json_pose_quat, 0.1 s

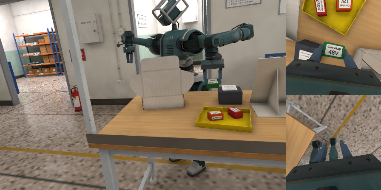R 345 -198 232, 8 1 -100, 5 -100 -1, 41. L 225 543 141, 7 9 -99, 76 -65 0, 61. Base. Camera 1025 1264 414, -44 -85 -28, -87 49 -11
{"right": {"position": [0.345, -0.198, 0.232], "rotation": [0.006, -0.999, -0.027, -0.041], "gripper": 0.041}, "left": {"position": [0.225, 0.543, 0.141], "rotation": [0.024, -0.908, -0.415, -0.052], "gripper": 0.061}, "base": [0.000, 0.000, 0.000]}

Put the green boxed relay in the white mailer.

{"right": {"position": [0.345, -0.198, 0.231]}, "left": {"position": [0.211, 0.492, 0.143], "rotation": [0.006, -0.896, -0.443, -0.008], "gripper": 0.051}}
